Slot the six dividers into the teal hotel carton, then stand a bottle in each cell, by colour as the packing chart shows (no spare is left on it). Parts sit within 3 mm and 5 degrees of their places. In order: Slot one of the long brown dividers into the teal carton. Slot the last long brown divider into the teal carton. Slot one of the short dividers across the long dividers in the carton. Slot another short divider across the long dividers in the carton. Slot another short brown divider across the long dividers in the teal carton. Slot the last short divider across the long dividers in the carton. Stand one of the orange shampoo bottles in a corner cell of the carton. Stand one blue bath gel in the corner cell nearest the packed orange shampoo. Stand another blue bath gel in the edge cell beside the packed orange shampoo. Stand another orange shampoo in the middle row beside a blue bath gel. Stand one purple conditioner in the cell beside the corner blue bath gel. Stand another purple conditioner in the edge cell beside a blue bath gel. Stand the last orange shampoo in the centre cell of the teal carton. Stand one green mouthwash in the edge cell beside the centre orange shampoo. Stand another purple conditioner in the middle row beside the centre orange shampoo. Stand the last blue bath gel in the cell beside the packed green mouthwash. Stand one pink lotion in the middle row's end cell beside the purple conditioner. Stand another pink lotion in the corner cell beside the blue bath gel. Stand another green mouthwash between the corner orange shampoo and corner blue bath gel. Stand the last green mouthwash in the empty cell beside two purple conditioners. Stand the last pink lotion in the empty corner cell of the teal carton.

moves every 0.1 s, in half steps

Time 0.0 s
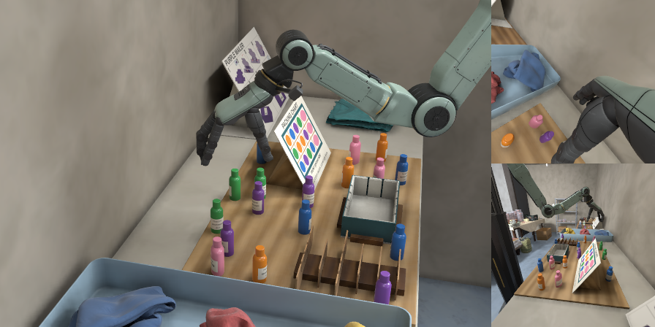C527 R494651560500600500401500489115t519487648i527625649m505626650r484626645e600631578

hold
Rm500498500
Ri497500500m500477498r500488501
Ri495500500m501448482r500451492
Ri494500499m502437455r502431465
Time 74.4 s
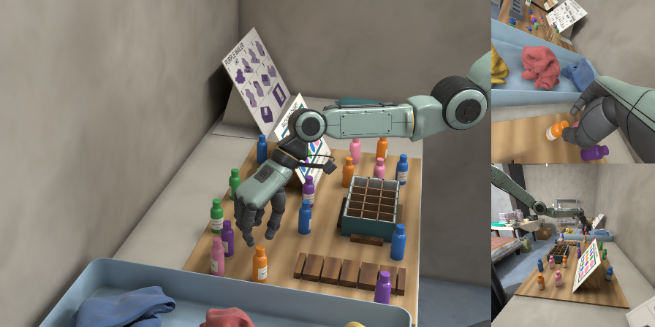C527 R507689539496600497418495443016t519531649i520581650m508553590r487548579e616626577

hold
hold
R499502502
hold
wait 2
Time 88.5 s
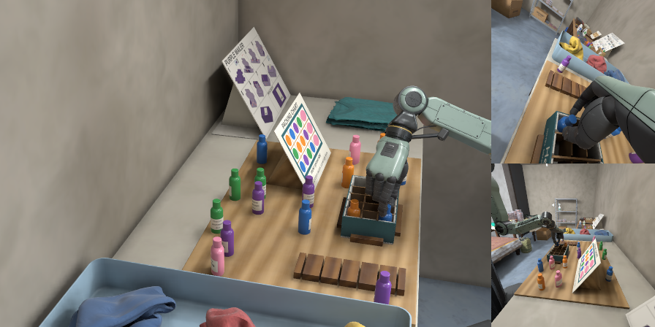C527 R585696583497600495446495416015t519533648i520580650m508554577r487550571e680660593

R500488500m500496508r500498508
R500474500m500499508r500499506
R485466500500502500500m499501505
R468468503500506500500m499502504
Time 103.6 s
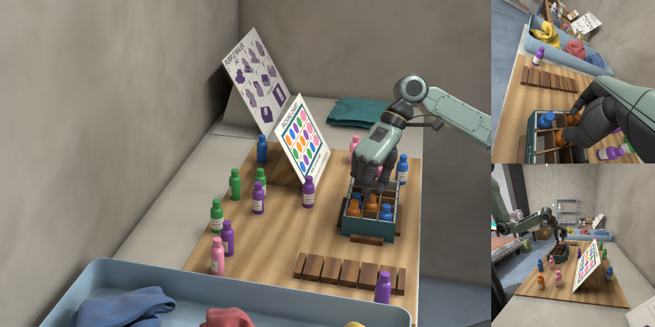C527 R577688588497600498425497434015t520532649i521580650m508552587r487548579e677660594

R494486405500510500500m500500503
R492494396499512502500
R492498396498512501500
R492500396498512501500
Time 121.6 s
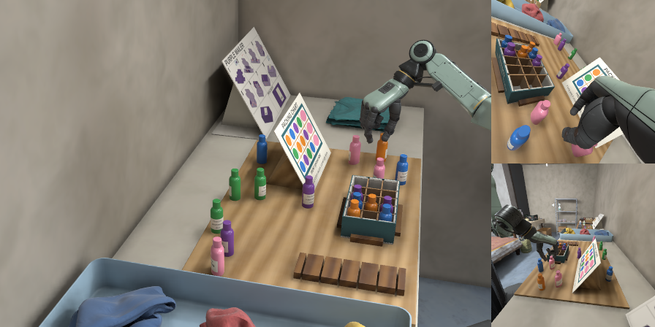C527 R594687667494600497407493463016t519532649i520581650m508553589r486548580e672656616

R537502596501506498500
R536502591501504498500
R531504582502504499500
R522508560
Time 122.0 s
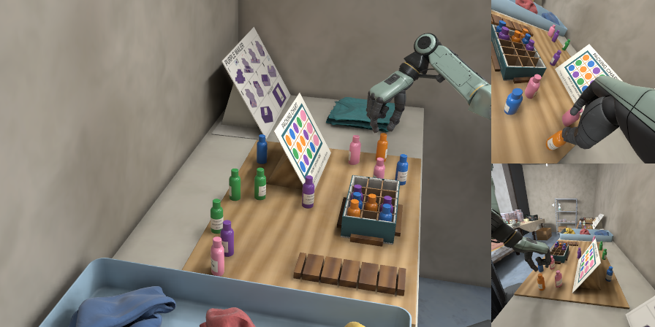C527 R601688686494600497406494466016t519532649i520581650m508553589r486548580e671651628

R512508537
R506504514
R501500502
hold
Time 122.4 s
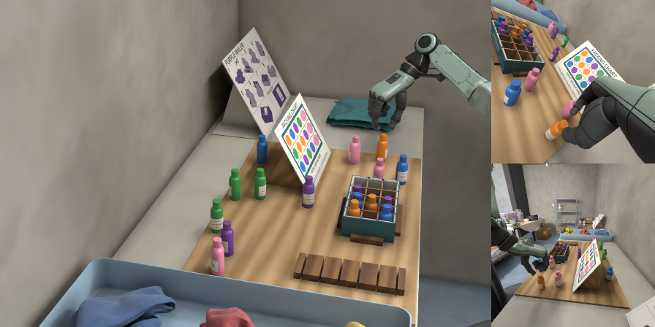C527 R603689689495600498406494466016t519532649i520581650m508553589r486548580e671650631

hold
R499516498
R499530498
R499534498
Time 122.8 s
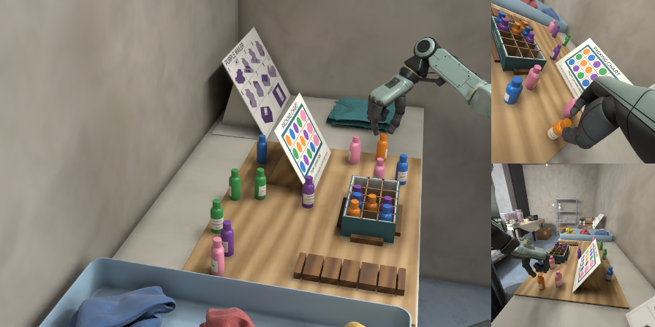C527 R602693689495600498406495466016t519532649i520581650m508553589r486548580e671650630

R499528498
R501516498
hold
R500500500
R500500500t500502500i500499500
Rt500505500i500495500
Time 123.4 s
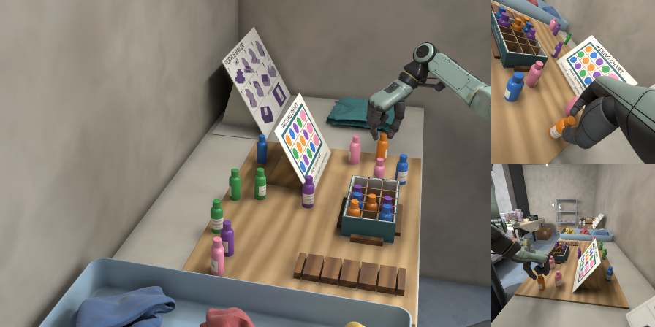C527 R602696689495600498406494466015t519532649i520581650m508553589r486548580e671651629

hold
Rt500504500i500495500
Rt500504500i501495500
Rt500504500i501495500
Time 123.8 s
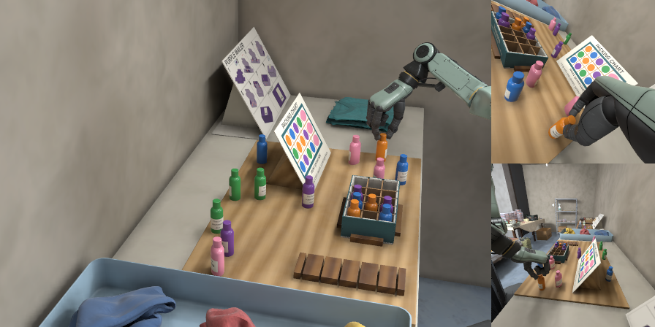C527 R602696689495600498406495466007t519537649i521575650m508553589r486548580e671651629

Rt500499500i500497500
Rt500504499i500496499m500500499r500500499
Rt501509497i501492497m500500496r500500497
Rt502514496i502489496r500500496
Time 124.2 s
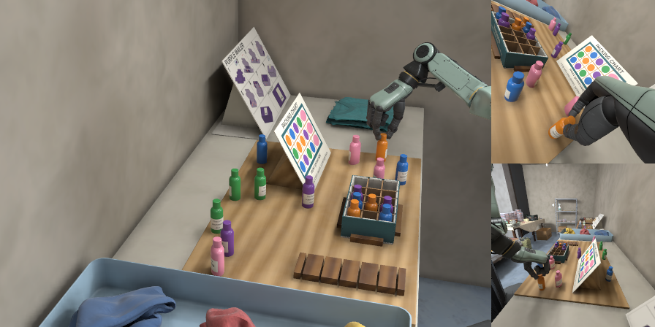C527 R602696689495600498406495466005t519538649i521573650m508553588r486548578e671651629

R500498500m500500496r500500496
R500484500i502488497m500500496r500500497
R501466498m500500496r500500497
R499440496500498500500m500500496r500501497
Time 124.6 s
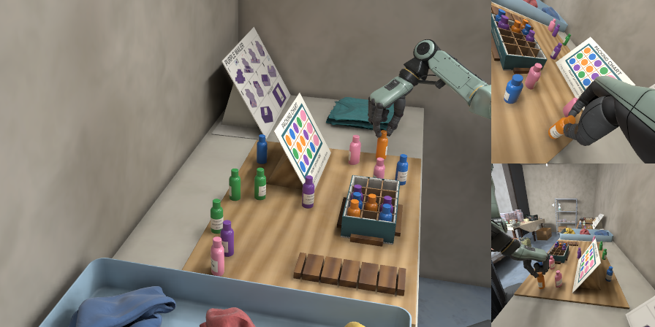C527 R602693689495600498406494466005t519539648i521572650m508553583r487548574e671651629

R496420486
R491416466500496500500m500500496r500501497
R487424444500492500500
R480442424498490499500m500500497r500501497
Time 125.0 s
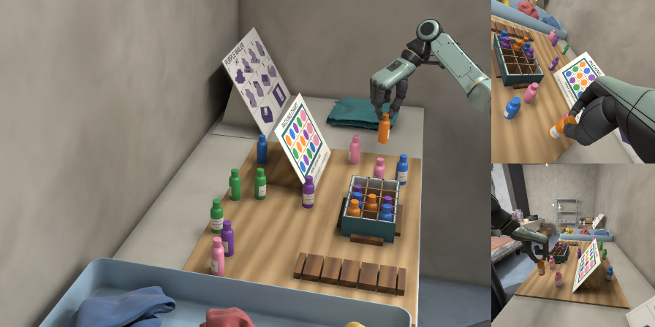C527 R601676682495600499407495463005t519539648i521572650m508553578r486550570e670651629

R476462410498490499500m500501498
R474482401498490499500
R474492401498492499500r500501499
R474496401498492499500
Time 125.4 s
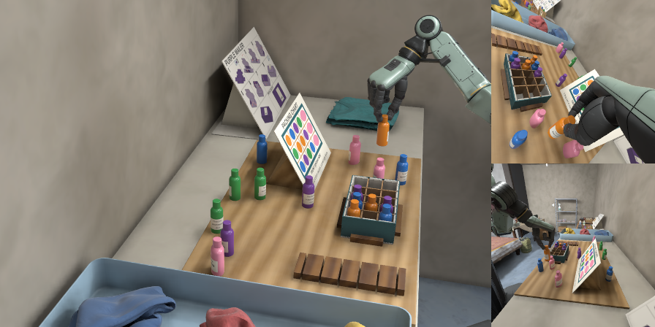C527 R595670661495600498410495457005t519539648i521572650m508554576r486551568e669654619

R474498401498490501500
R474500401498490501500
R474500401498490499500
R477500400498490499500
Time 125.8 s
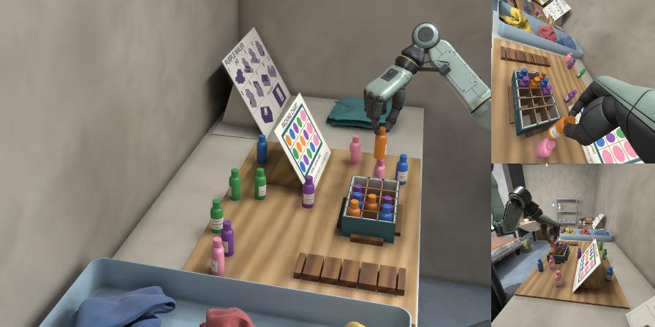C527 R589670639496600498413495451005t519539648i521572650m508554576r486551568e671657610

R477498400499492502500
R474500401499492502500
R474504403498492501500
R476510410498492501500
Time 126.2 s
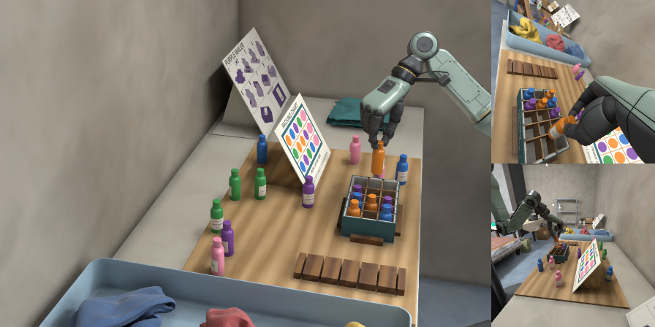C527 R584670617496600498417495445005t519539648i521572650m508554576r486551568e672658602

R479518419
R486522446
R493522473
R498514491498498499500
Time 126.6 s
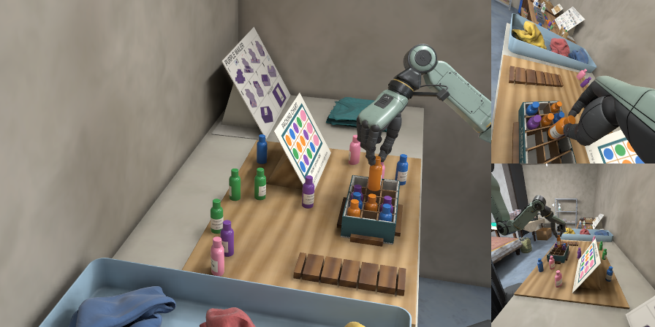C527 R581674604496600497418495443005t519539648i521572650m508554576r486551568e675659597

hold
R499500502
hold
R501502498499500502500
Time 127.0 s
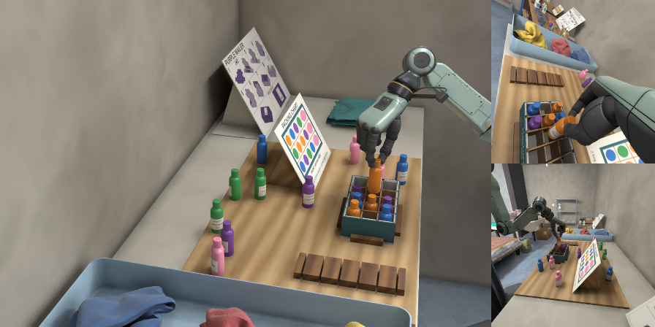C527 R580675604496600497418495443005t519539648i521572650m508554576r486551568e675659598

R500518500
R499536502499500504500
R499552502
R500564500
